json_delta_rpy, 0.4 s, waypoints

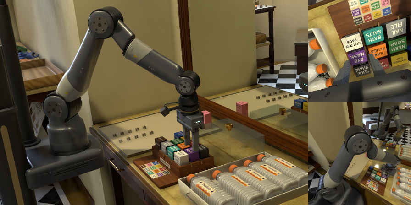R 390 -345 104, 1 5 -100, 7 100 5, 46. Base. Camera -308 -1479 700, 43 85 -31, 87 -48 -10

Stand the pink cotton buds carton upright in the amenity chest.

{"arm": {"position": {"x": 95.9, "y": 105.3, "z": 11.4}, "rotation": {"roll": -0.9, "pitch": 0.4, "yaw": 0.1}, "grip": 0.57}}
